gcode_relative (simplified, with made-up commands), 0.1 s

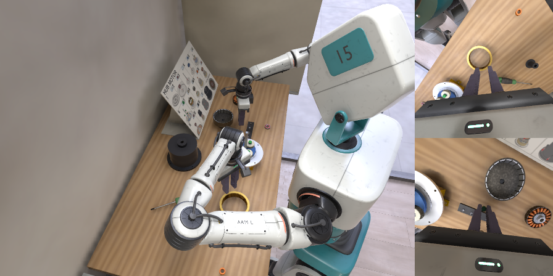R 508 -242 58, 0 0 -100, 58 -81 0, 14. L 330 150 161, 0 0 -100, 33 94 0, 25. Base. Camera 54 625 1052, 40 -52 -75, -82 -57 -4

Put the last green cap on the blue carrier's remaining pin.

T1 G91 G1 X-7.8 Y15.2 Z11.9 A0.1 B-0.1 C0.5 S0.0
